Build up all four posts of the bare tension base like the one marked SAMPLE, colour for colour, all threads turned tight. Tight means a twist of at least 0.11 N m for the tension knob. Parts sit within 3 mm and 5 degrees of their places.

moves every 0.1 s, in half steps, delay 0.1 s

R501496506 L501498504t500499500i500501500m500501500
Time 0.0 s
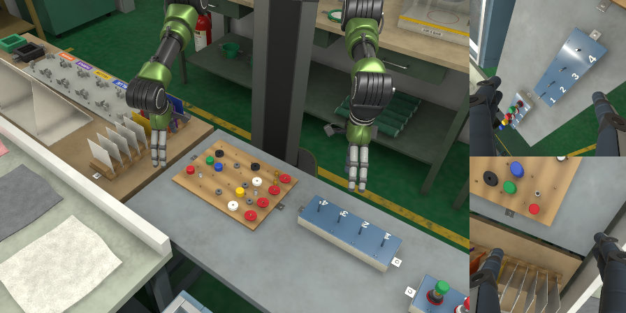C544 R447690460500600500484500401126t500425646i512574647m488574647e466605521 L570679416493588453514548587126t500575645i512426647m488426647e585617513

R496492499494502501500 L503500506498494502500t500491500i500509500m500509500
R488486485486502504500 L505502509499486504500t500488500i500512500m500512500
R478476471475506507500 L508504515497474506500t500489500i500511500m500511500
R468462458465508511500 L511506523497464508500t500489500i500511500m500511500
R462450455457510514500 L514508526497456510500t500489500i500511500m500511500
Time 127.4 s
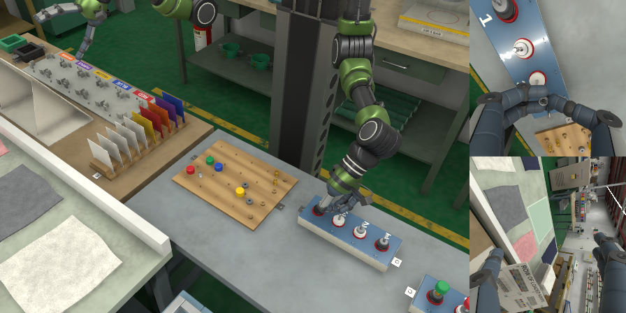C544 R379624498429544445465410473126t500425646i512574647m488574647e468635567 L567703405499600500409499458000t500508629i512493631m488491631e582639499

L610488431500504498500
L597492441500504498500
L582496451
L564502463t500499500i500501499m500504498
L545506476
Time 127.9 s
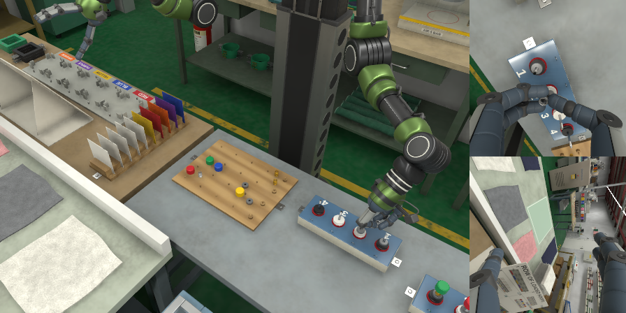C544 R379624498429544445465410473126t500425646i512574647m488574647e468635567 L587702393500600500408500460000t500508629i512493631m488491631e588634484

L528506486
L515506492
L508504497
hold
hold
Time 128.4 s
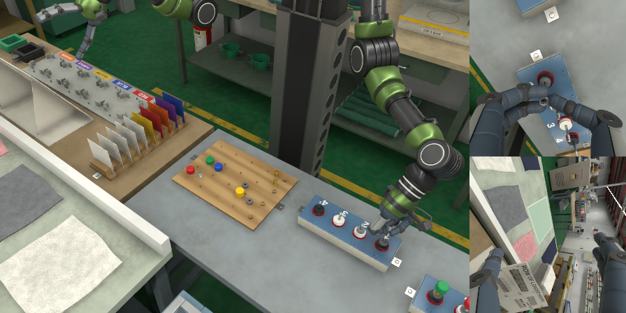C544 R379624498429544445465410473126t500425646i512574647m488574647e468635567 L590703390500600500408500460000t500509630i512493630m488491631e590633481

hold
hold
hold
hold
L499496504
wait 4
L500504502
L500510502
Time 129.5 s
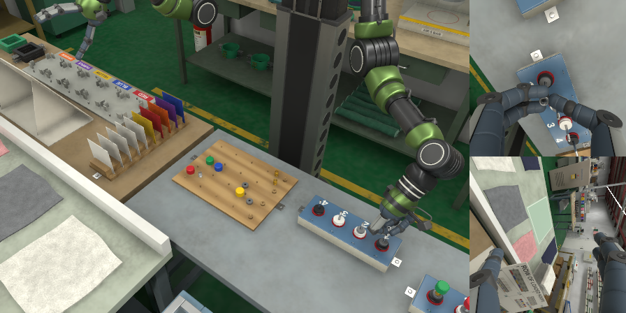C544 R379624498429544445465410473126t500425646i512574647m488574647e468635567 L590703391500600500408500460000t500509630i512493630m488491631e590633481

L500518502
L500522502
L500530502
L501538504
L501534504
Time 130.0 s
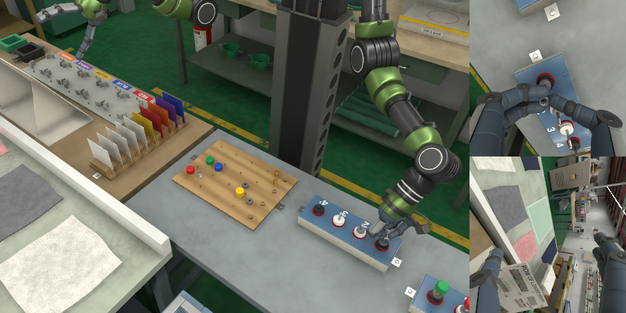C544 R379624498429544445465410473126t500425646i512574647m488574647e468635567 L590708391500600500408500460000t500509630i512493630m488491631e590632480

L501526504
L500514502t500497498
hold
hold
hold
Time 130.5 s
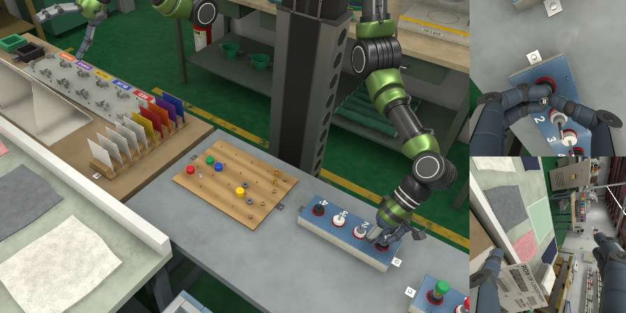C544 R379624498429544445465410473126t500425646i512574647m488574647e468635567 L590712391500600500408500460000t500508629i512493630m488491631e590632479

Lt500499499m500502498
Lt500499500i500501500m500501500
Lt500501500i500499500m500499500
Lt500502500i500498500m500498500
Lt500504500i500496500m500497500
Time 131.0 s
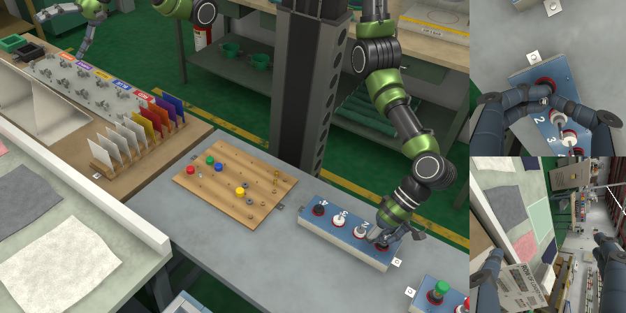C544 R379624498429544445465410473126t500425646i512574647m488574647e468635567 L590712391500600500408500460001t500509630i512492631m488490631e590632479

Lt500505500i500495500m500496500
Lt500511500i500486500m500488500
Li500486500m500487499
Li500490500m500492499
Li500498500m500498500
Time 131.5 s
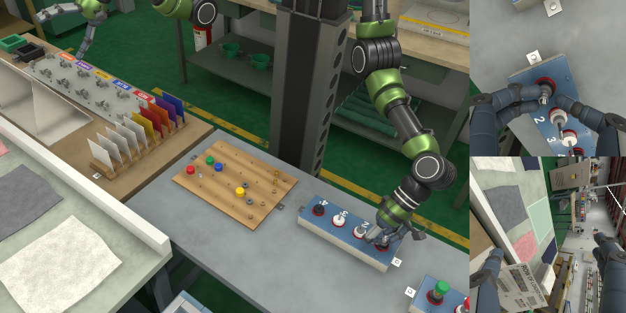C544 R379624498429544445465410473126t500425646i512574647m488574647e468635567 L590712391500600500408500460025t500520629i512479631m488478630e590632479

L500494502m500502500
L500472502i500502500
L497448504
L478428515500498500500
L449424529500494500500
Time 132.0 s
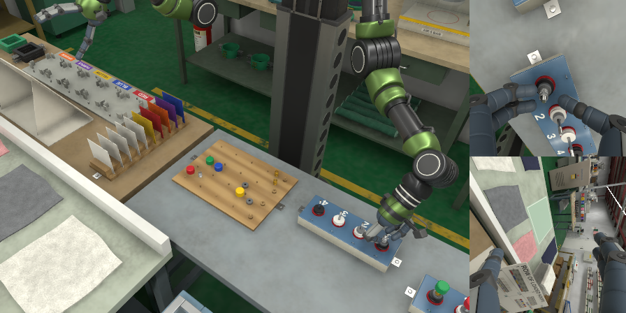C544 R379624498429544445465410473126t500425646i512574647m488574647e468635567 L590708391500600500408500460026t500522629i512479630m488479630e589633481

L417446545500492500500
L393476558500488500500
L380502566500488500500
L374516569500488500500
L374522569500488500500
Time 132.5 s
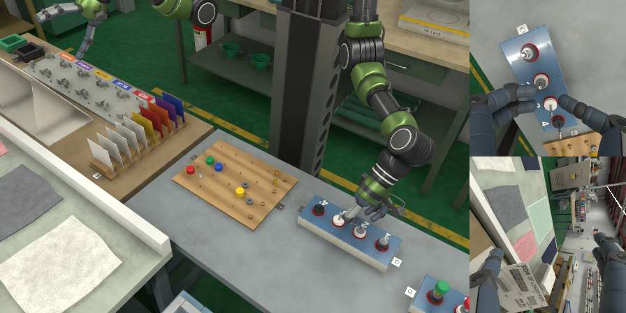C544 R379624498429544445465410473126t500425646i512574647m488574647e468635567 L572700400501600500411501454026t500522629i512479630m488479630e582638496

L374524569500486502500
L374524569498486502500
L374524567498488502500
L374524567498488502500
L374524569500488502500
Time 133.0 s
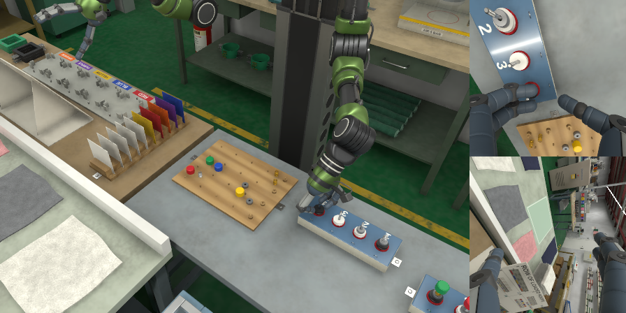C544 R379624498429544445465410473126t500425646i512574647m488574647e468635567 L546706413501600500416501446026t500522629i512479630m488479630e579640508

L374524569500488502500
L376524567500488502500
L381526564500488502500
L393526558500488500500
L408524550
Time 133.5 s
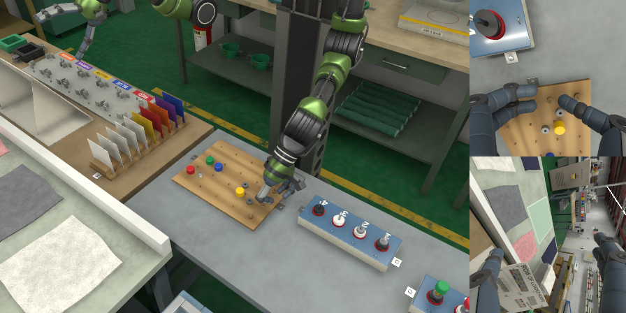C544 R379624498429544445465410473126t500425646i512574647m488574647e468635567 L521711426501600500421501439026t500522629i512479630m488479630e576641511

L425522540
L447520529
L466518521
L481514513
L491510507500500502500
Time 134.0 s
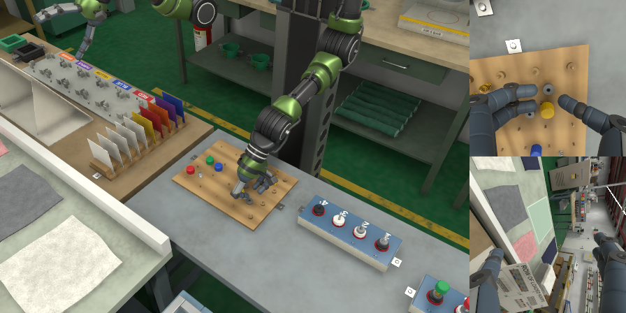C544 R379624498429544445465410473126t500425646i512574647m488574647e468635567 L508715433501600500422501437026t500522629i512479630m488479630e574640510

hold
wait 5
L504500501
hold
hold
hold
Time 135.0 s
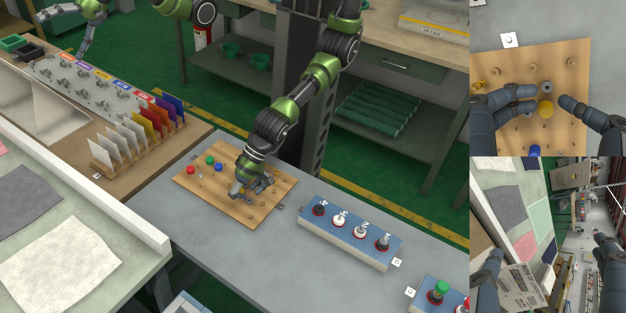C544 R379624498429544445465410473126t500425646i512574647m488574647e468635567 L507717433500600500422500437026t500522629i512479630m488479630e574640510

L502522500
L502544500
L502552500
L502544500
hold
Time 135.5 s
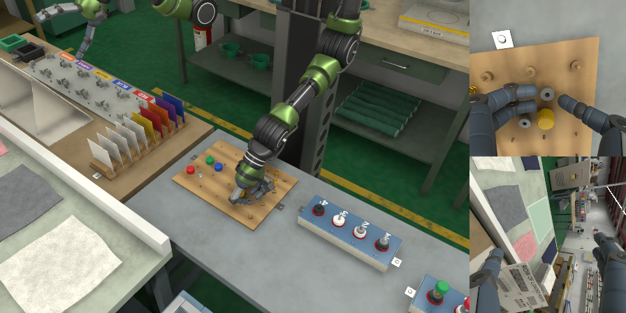C544 R379624498429544445465410473126t500425646i512574647m488574647e468635567 L507724433500600500422500437026t500522629i512479630m488479630e572640508

L502512502
hold
hold
hold
Lt500501501
Lt500496500i500505500m500505500
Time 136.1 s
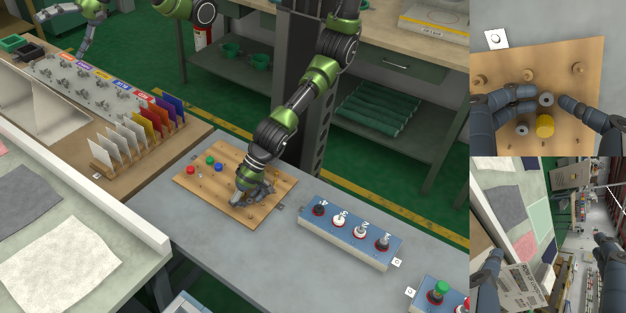C544 R379624498429544445465410473126t500425646i512574647m488574647e468635567 L507725433500600500422500437025t500521629i512479630m488479630e572640508

hold
Lt500496500i500505500m500505500
Lt500496501i500505500m500505500
Lt500496501i500505500m500505500
Lt500496501i500505500m500505500
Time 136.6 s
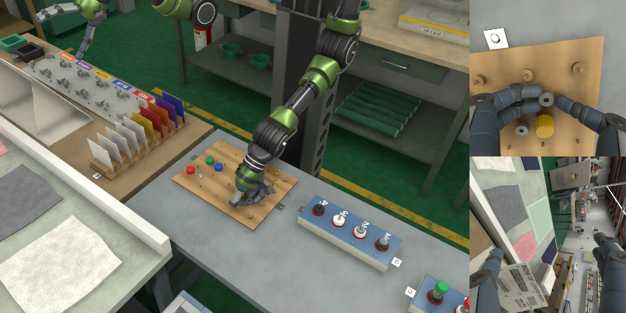C544 R379624498429544445465410473126t500425646i512574647m488574647e468635567 L507725433500600500422500437013t500516629i512486631m488486631e572640508

Lt500501500i500505500m500499500
Lt500499499i500501499m500501499
L504490501t500498499
L508466499m500502499
L527438490500504500500
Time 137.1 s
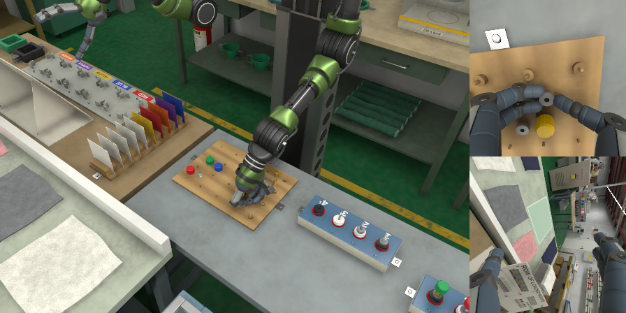C544 R379625498429544445465410473126t500425646i512574647m488574647e468635567 L507724433500600500422500437012t500516629i512487631m488486631e572640508

L558420478500508500500
L591420468500514500500
L616436459500516500500
L629452451500518500500
L634464448500520500500
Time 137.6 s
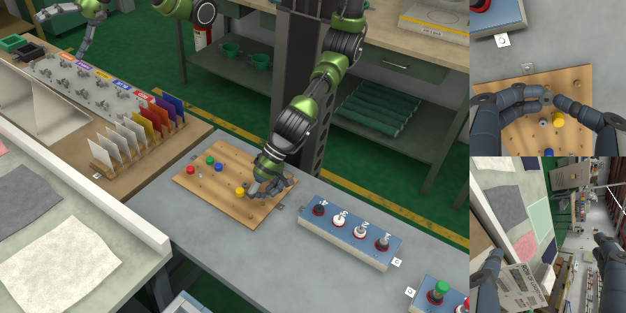C544 R379624498429544445465410473126t500425646i512574647m488574647e468635567 L524710427500600500417500444012t500515629i512487631m488486631e578641513

L636470446500520500500
L638472448500520500500
L634474448498518498500
L625476453498518498500
L612482459500514498500
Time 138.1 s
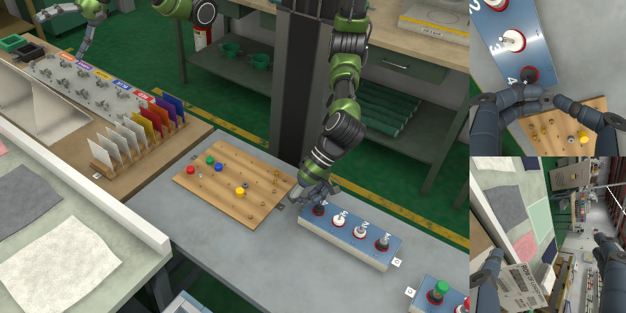C544 R379624498429544445465410473126t500425646i512574647m488574647e468635567 L551704416500600500411499455012t500515629i512487631m488486631e580641509

L594488465500510498500
L575494474500506498500
L552502483500504500500
L535504489
L519506493
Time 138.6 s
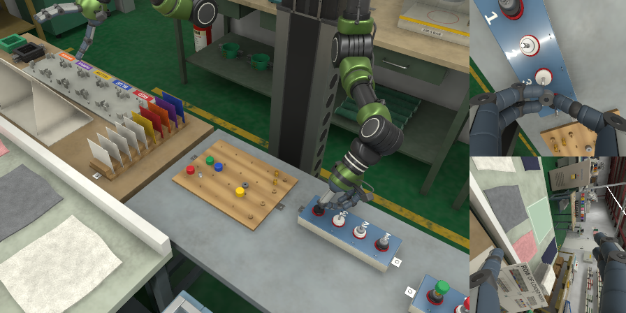C544 R379624498429544445465410473126t500425646i512574647m488574647e468635567 L566703410500600500408499460012t500515629i512487631m488486631e582640504

hold
L504502499500500498500
L502500502
hold
hold
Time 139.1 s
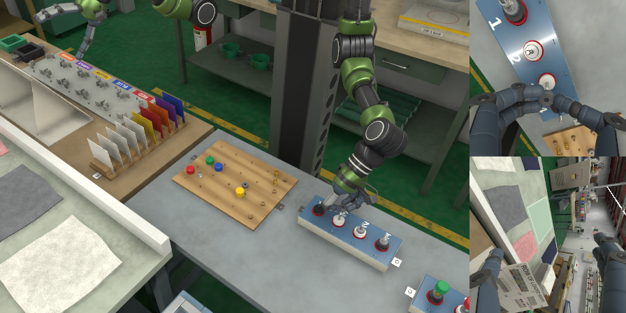C544 R379624498429544445465410473126t500425646i512574647m488574647e468635567 L567704410500600500408500460012t500515629i512487631m488486631e582640503

hold
L500504502
L500510502
L500516502
L500524502
L500540502
L500554502
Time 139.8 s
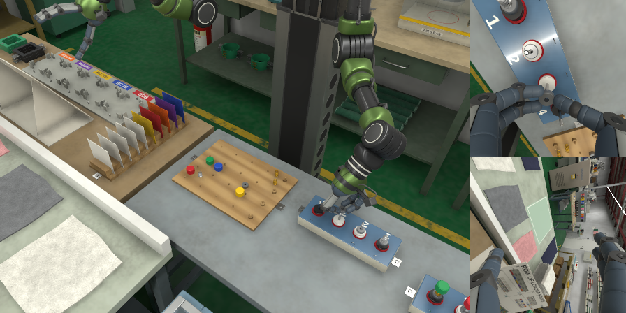C544 R379624498429544445465410473126t500425646i512574647m488574647e468635567 L567707410500600500408500460012t500515629i512487631m488486631e582640503

L500550502
L500536502
hold
hold
hold
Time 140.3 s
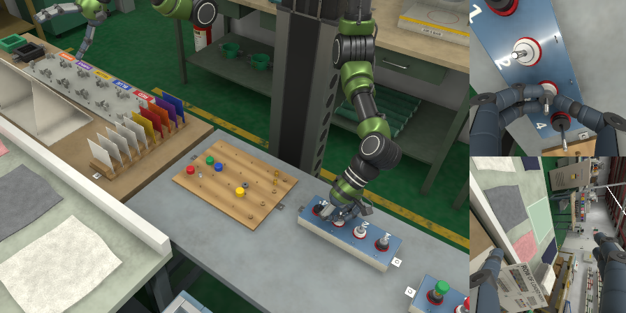C544 R379624498429544445465410473126t500425646i512574647m488574647e468635567 L567715410500600500408500460012t500515629i512487631m488486631e582639501

hold
Lt500499500m500501500
Lt500501500i500501500m500501500
Lt500502500i500498500m500498500
Lt500503500i500497500m500497500
Lt500504500i500495500m500495500
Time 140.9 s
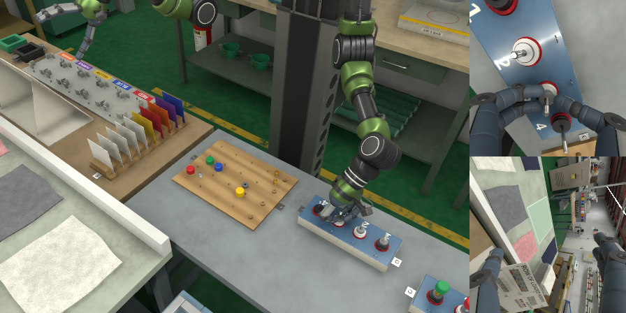C544 R379624498429544445465410473126t500425646i512574647m488574647e468635567 L567715410500600500408500460013t500517629i512487631m488486631e582640501

Lt500504500i500493500m500494500
Lt500503500i500495500
Lt500502500
hold
hold
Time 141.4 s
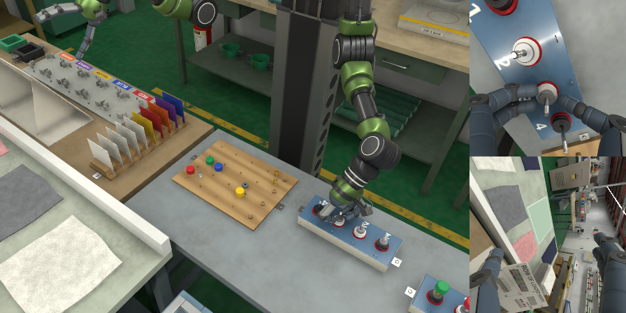C544 R379624498429544445465410473126t500425646i512574647m488574647e468635567 L567715410500600500408500460026t500522630i512479631m488479631e582640501

L502486502
L502464502
L497434504500506500500
L485408512500514500500
L461412527500524500500
L430442548500532502500
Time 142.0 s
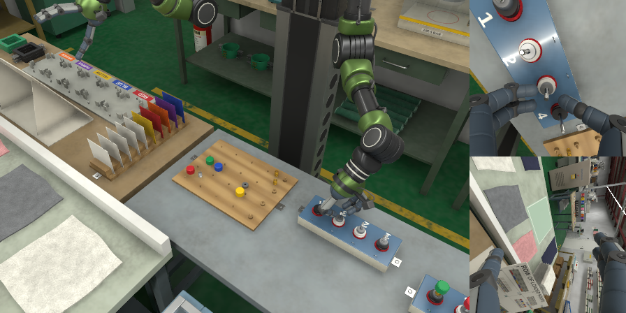C544 R379624498429544445465410473126t500425646i512574647m488574647e468635567 L566705411500600499407500464026t500522630i512479631m488479631e582640504

L403480563502538502500
L390508571502542500500
L387520573500542500500
L387528575500542500500
L387528575500542502500
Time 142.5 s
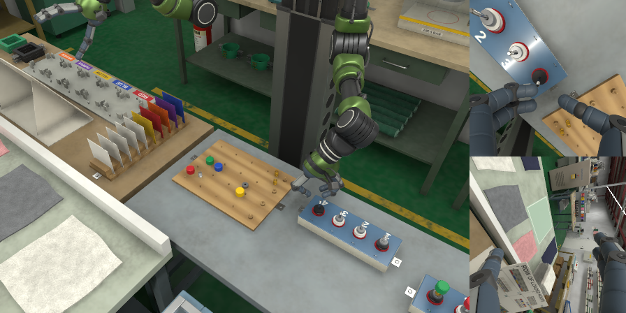C544 R379624498429544445465410473126t500425646i512574647m488574647e468635567 L546703423501600500401501490026t500522630i512479631m488479631e579641510

L389530575500542502500
L389530575500542502500
L387530575500542502500
L391528573500540502500
L398528568500536502500
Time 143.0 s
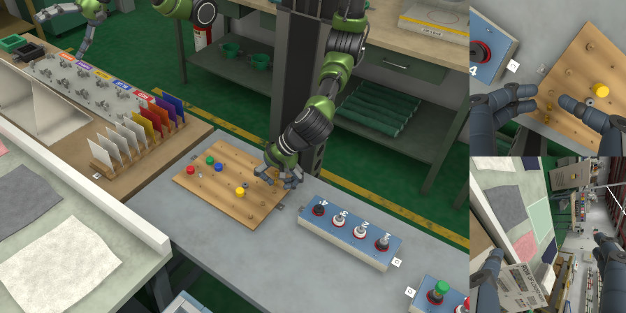C544 R379624498429544445465410473126t500425646i512574647m488574647e468635567 L523709438501600499402501519026t500522630i512479631m488479631e577641511

L413528560502530502500
L428526550502520502500
L444524538
L461520527500504502500
L478516517
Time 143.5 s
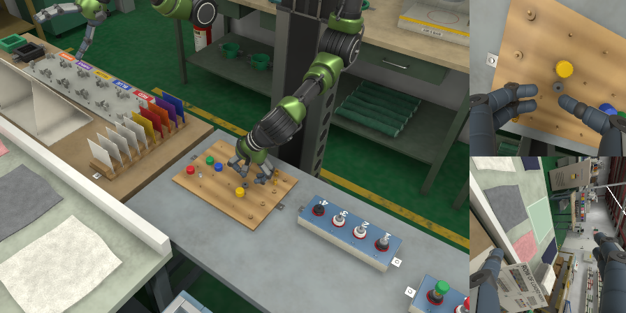C544 R379624498429544445465410473126t500425646i512574647m488574647e468635567 L506714448500600500406500535026t500522630i512479631m488479631e574640509

L489512509
hold
hold
L500500502
hold
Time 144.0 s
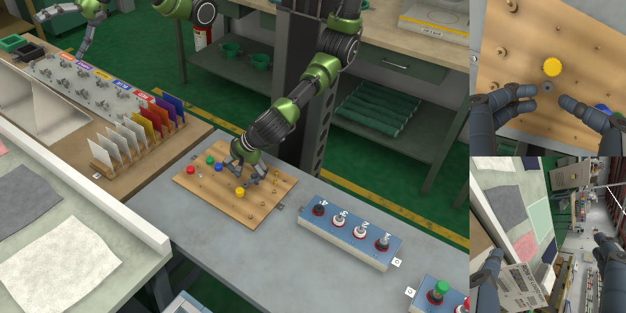C544 R379624498429544445465410473126t500425646i512574647m488574647e468635567 L504716450500600500407500536026t500522630i512479631m488479631e573640509

hold
L502524502
L500546502
L500552502
L500542500
L502526500
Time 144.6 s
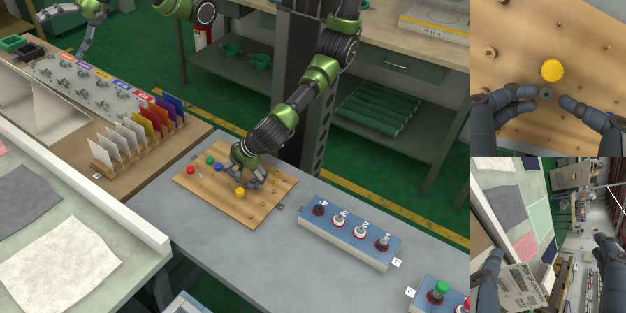C544 R379624498429544445465410473126t500425646i512574647m488574647e468635567 L504724450500600500406500535026t500522630i512479631m488479631e572640507

hold
hold
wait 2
Lt500501501
Lt500496501i500505500m500505500
hold
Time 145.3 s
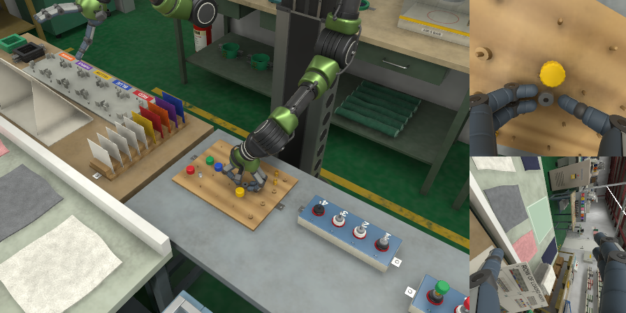C544 R379624498429544445465410473126t500425646i512574647m488574647e468635567 L504725450499600500407499536025t500522629i512479631m488479631e571640507

Lt500496501i500505500m500505500
Lt500495501i500505500m500505500
Li500505500m500505500
Lt500495500i500505500m500505500
Lt500501500i500505500m500500499
